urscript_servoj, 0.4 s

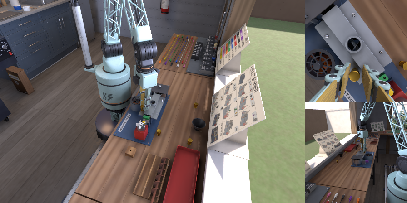R joints 136 22 117 0 41 -90, -422 -436 112, 0 1 -100, -71 -70 0, 30. Torso joints 22. Base. Camera -1151 -692 823, 72 21 -66, 30 -95 3
servoj([2.3730, 0.3866, 2.0395, -0.0056, 0.7199, -1.5780])
rq_move(212)
set_torso([0.022])
set_base([0.000, 0.000, 0.0000])

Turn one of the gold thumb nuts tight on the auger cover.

servoj([2.4153, 0.3809, 2.0499, -0.0015, 0.7079, -1.6212])
